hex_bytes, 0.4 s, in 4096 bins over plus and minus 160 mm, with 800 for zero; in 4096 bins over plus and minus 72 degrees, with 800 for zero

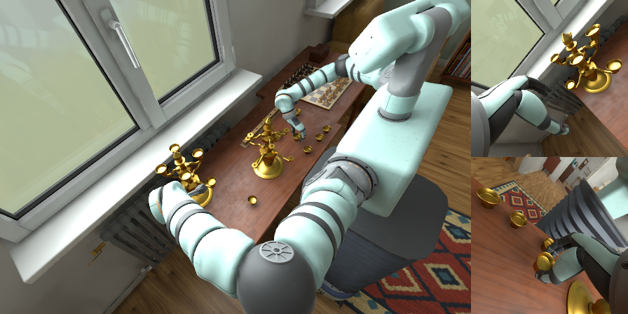R 213 851 765, 0 100 0, 59 0 -81, 30, tips 13 17 104, 20 60 105, 5 60 105. L -250 595 289, 1 100 0, 76 0 -65, 70, tips 12 2 105, 20 -80 105, 5 -80 105. Base. Camera 909, -9 79 61, 99 11 0

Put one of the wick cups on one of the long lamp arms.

6A57A04858018037E9CE88008008008008008008008008008008008008008008001FD800800800800800800800800800800800800
